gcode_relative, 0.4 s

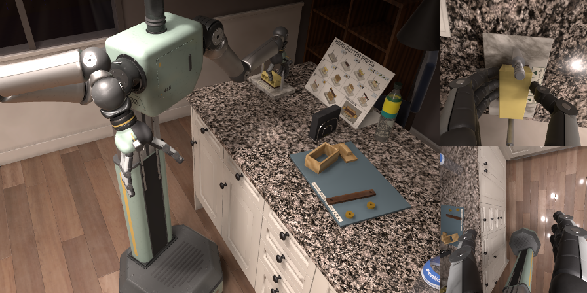R 380 -384 451, 43 8 -90, -38 -89 -26, 126, tips 0 -75 145, 23 74 147, 0 74 147, -23 74 147. L 85 824 83, 2 1 -100, -38 -93 -2, 50, tips 0 36 145, 23 -32 147, 0 -32 146, -23 -32 146. Base. Camera 977 -928 1187, -45 63 -63, 81 59 1

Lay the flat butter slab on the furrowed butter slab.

T2 G91 G1 X-1.3 Y0.4 Z-2.0 A0.0 B0.0 C0.0 S35.5
